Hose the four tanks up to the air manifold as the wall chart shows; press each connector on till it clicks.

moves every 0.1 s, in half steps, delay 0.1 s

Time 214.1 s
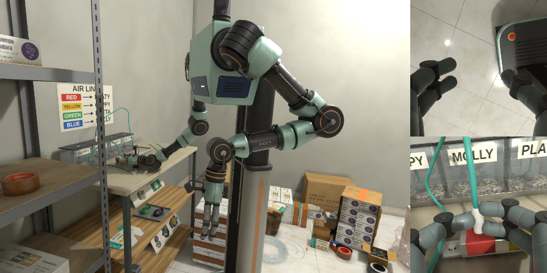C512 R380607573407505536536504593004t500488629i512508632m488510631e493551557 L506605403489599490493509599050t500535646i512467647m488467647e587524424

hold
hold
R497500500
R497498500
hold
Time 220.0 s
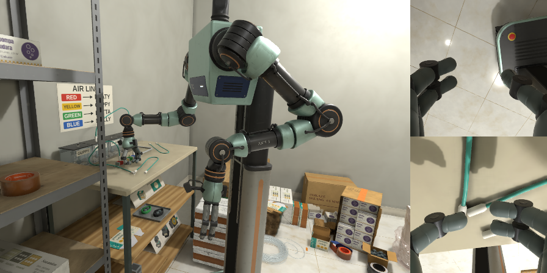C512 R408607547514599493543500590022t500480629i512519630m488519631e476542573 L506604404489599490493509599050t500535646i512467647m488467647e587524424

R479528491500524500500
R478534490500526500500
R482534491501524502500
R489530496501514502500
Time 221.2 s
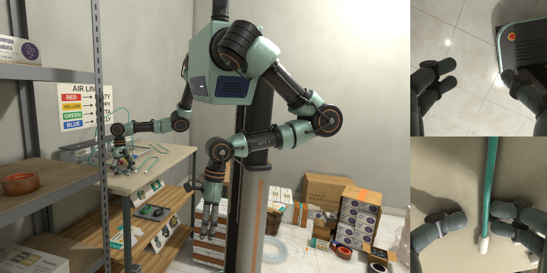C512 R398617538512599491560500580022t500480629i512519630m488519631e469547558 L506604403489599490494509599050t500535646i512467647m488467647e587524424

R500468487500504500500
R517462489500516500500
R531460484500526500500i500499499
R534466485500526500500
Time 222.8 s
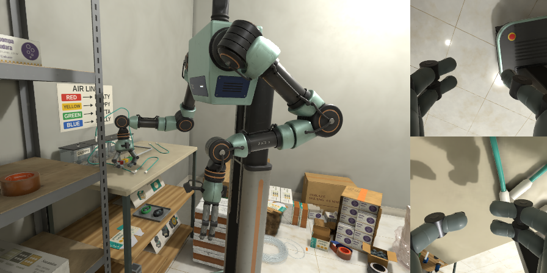C512 R404608535511599489573500569023t500480629i512519631m488519631e474547562 L506604403489599490494509599050t500535646i512467647m488467647e587524424

R493522553500472500500
R494524542500478503500
R498524525500486503500
R500524513500492500500
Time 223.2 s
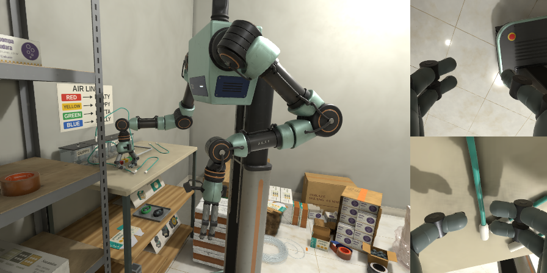C512 R402613545512599490560501580023t500480629i512519631m488519631e472545567 L506604404489599490494509599050t500535646i512467647m488467647e587524424

R500522500500498500500
R495516488502506499500
R489508478500512500500
R485502473501516502500
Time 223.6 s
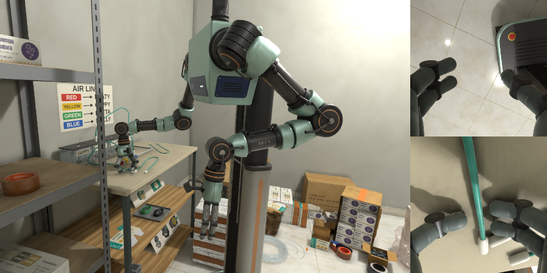C512 R401617544512599490561500580022t500480629i512519630m488519631e471545564 L506604404489599490494509599050t500535646i512467647m488467647e587524424

R486500470501516502500
R489500468500516500500i500501501
R493500470500514500500
R502500475500508500500i500501502
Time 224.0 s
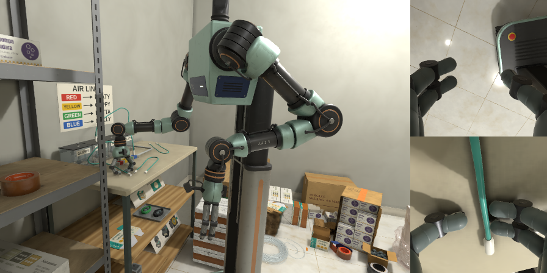C512 R398617537511599489570500572022t500480629i512518630m488519631e469547559 L506604404489599490494509599050t500535646i512467647m488467647e587524424

R515500477
R522500479i500501502
R521502482
R518502485i500502502
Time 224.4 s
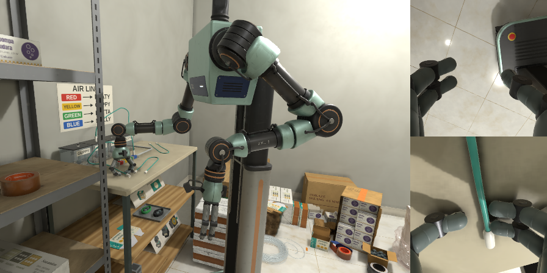C512 R401617533510599489571500570022t500480629i512518630m488519631e471549556 L506604404489599490493509599050t500535646i512467647m488467647e587524424

R515502487
R512502493i500503502
R506502498
hold
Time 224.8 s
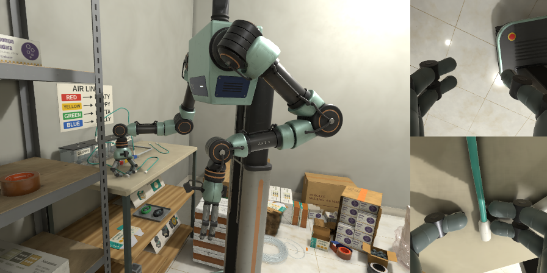C512 R403617530510599489571500570022t500480629i512518630m488519631e474550555 L506604403489599490493509599050t500535646i512467647m488467647e587524424

hold
R507502496500496500500
R514502491500494500500i500504503
R516502491499492498500
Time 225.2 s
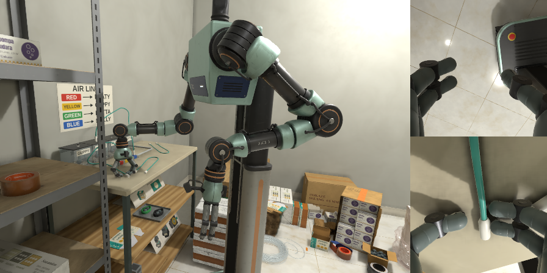C512 R404617530510599490570500571022t500480629i512518630m488519631e474550555 L506604404489599490493509599050t500535646i512467647m488467647e587524424

R516502491499492498500
hold
R506502498
Ri500504503
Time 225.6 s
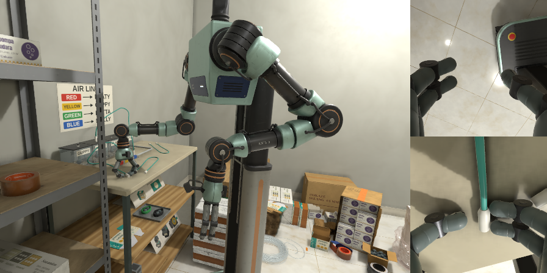C512 R406617528511599490567500574022t500480629i512519630m488519631e476551554 L506604403489599490493509599050t500535646i512467647m488467647e587524424

hold
Rt500504500i500498502m500495500
Rt500505500i500495501
Ri500495500m500495500
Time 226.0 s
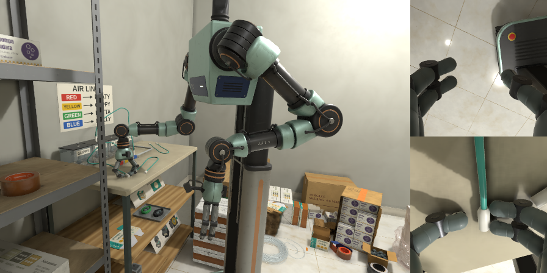C512 R406617528511599490567500574019t500482629i512518631m488517631e476551554 L506604404489599490494509599050t500535646i512467647m488467647e587524424

Rt500503500i500495500m500495500
Rt500503500i500495500m500495500
Rt500503500m500495500
Rt500499500i500496501m500499500
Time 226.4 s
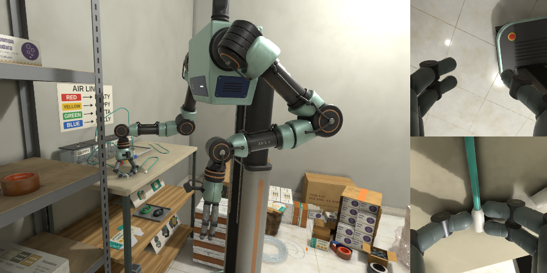C512 R406617528511599490567500574009t500486630i512512630m488512631e476551554 L506604404489599490493509599050t500535646i512467647m488467647e587524424

Rt500506495i500496498m500494496
Rt500514490i500490494m500488492
Rt500519486i500486491m500484490
Rt500519487i500485491m500484490
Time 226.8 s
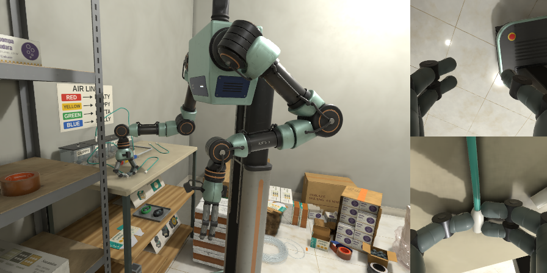C512 R406618528511599490567500574005t500487628i512510629m488510630e476551554 L506604404489599490493509599050t500535646i512467647m488467647e587524424

Rt500517489i500486492m500485491
Rt500514492i500488494m500487493
Rt500513492
Rm500487493
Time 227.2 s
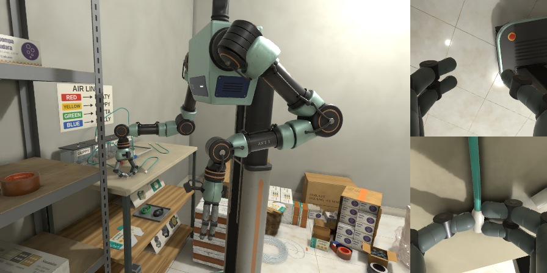C512 R406617528511599490567500574005t500488628i512510629m488510630e476551554 L506604403489599490493509599050t500535646i512467647m488467647e587524424

R501496502497498503500t500516489i500486492m500485491
R498476504486490512500t500513492i500488494m500487493
R492452506472478523500
R488436510466470534500t500515491i500487493
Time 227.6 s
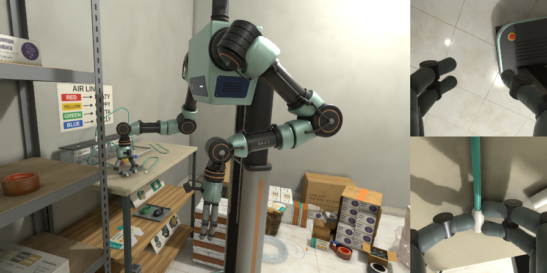C512 R406614529506598483562510578005t500488628i512510630m488509630e478550558 L506604403489599490494509599050t500535646i512467647m488467647e587524424

R483430514464466541500t500517489i500486492m500485491
R479432515466468547500t500518487i500484490m500483489
R473440518470472551500t500519487i500483490
R466450518474480556500t500519486m500482489
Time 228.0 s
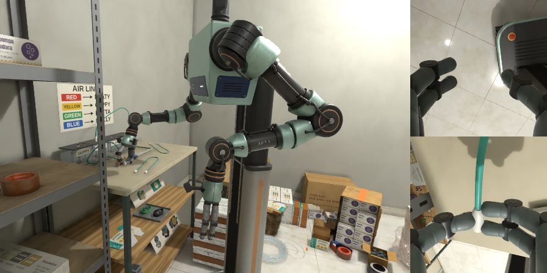C512 R401599531482589458533545583005t500488629i512510630m488509631e483537582 L506604404489599490493509599050t500535646i512467647m488467647e587524424

R460458521478492558500
R455462530484502558500
R452466543489512559500
R456474553497520555500
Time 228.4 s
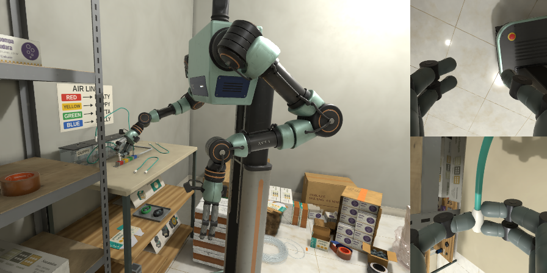C512 R391590537450568446505565576004t500488629i512510630m488509631e486520598 L506604404489599490494509599050t500535646i512467647m488467647e587524424

R458478559503526550500
R465480561508530543500
R469480565511532538500
R474480572515534534500
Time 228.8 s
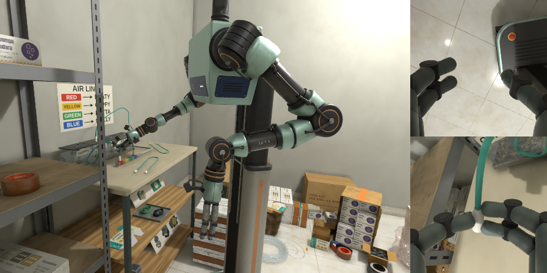C512 R382585551420546461497563578004t500488629i512510630m488509631e490517600 L506604404489599490493509599050t500535646i512467647m488467647e587524424

R476480577520538533500
R479478583526544531500
R478474589530550530500
R478474589535554523500
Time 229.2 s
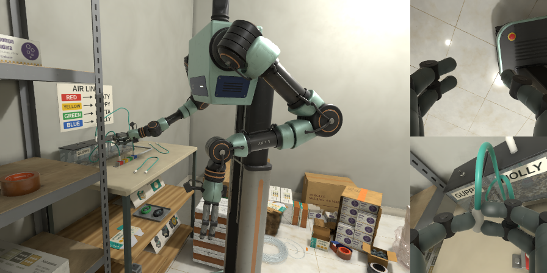C512 R376580570404529494509549587004t500488629i512510630m488509631e494520597 L506604404489599490493509599050t500535646i512467647m488467647e587524424

R477472585537556516500
R471472577536558506500
R464476569536558499500
R455484571534554487500
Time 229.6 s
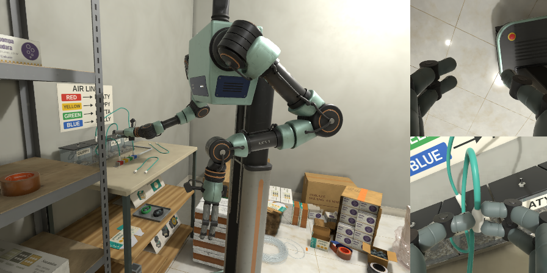C512 R370574590409516539542527587004t500488629i512510631m488509631e494530589 L506604404489599490493509599050t500535646i512467647m488467647e587524424

R448494578530552477500
R445502578521540475500
R444508573513528478500
R451508562506518485500
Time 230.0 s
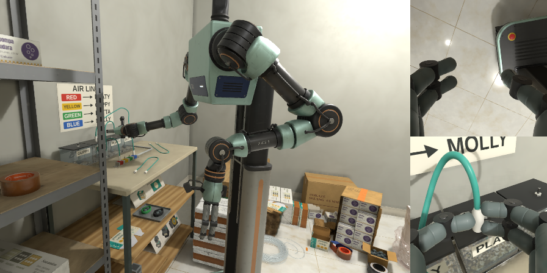C512 R360574608431518570571501570004t500488629i512510631m488509631e478540577 L506604404489599490493509599050t500535646i512467647m488467647e587524424

R462506548501510492500
R475502532499504496500
R483502520499502496500
R492500509
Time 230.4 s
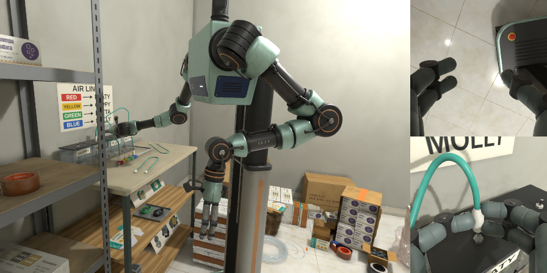C512 R352576618437521575576495565004t500488629i512510631m488509631e465539573 L506604404489599490493509599050t500535646i512467647m488467647e587524424

R497498503
hold
Rt500516490i500486492m500485491
Rt500514491i500487493m500486492
hold
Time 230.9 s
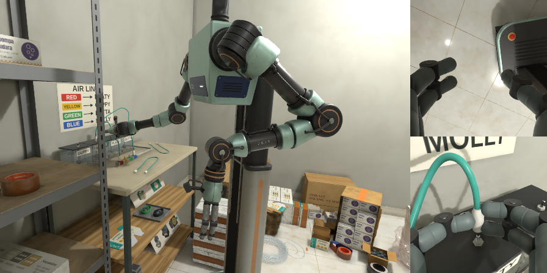C512 R351577618437522575576495565004t500488629i512510631m488509631e463538572 L506604404489599490494509599050t500535646i512467647m488467647e587524424

R502496499
hold
hold
R503500500501500502500
R503504497503500503500
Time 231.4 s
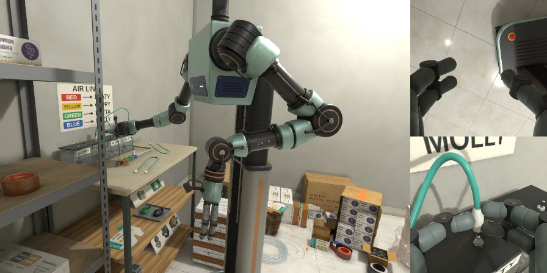C512 R351576618437522575576495565005t500488629i512510631m488509631e463538572 L506604404489599490494509599050t500535646i512467647m488467647e587524424

R503508497503500503500
R502510496503500503500
R502512499
R502512499
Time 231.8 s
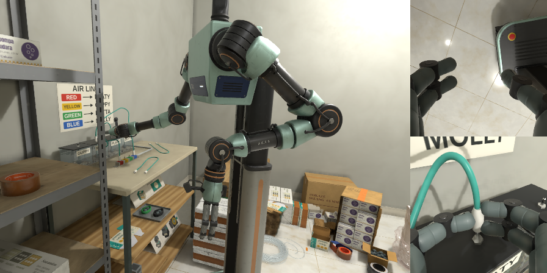C512 R352578618437519575576495565005t500488629i512510631m488509631e463539571 L506604404489599490493509599050t500535646i512467647m488467647e587524424

R502508499
R502506499
hold
Rt500516490i500486492m500485491
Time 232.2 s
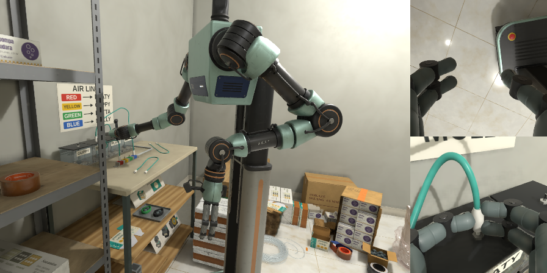C512 R352581618437519575576495565005t500488629i512510631m488509631e462540569 L506604404489599490494509599050t500535646i512467647m488467647e587524424

Rt500518488i500485490m500484489
Rt500519486i500483489m500482488
R502502499t500520486i500482489
R502508499
